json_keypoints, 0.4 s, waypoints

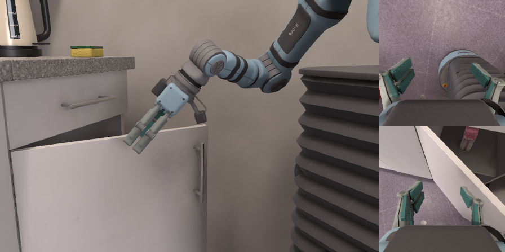R 390 -428 697, 55 -35 -76, -52 -85 1, 83. L 357 212 603, 0 0 -100, 0 -100 0, 120. Camera 624 305 884, -43 -88 -21, -90 44 0
{"right": {"points": [324.0, -386.2, 787.4, 417.4, -384.0, 696.2, 363.5, -471.7, 696.9]}, "left": {"points": [356.6, 211.9, 722.8, 356.8, 142.0, 602.7, 356.8, 282.0, 602.9]}}

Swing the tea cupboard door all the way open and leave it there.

{"right": {"points": [378.4, -444.6, 817.4, 460.5, -410.7, 720.9, 434.9, -513.4, 721.1]}, "left": {"points": [356.7, 211.9, 722.8, 356.8, 141.9, 602.8, 356.8, 281.9, 602.8]}}
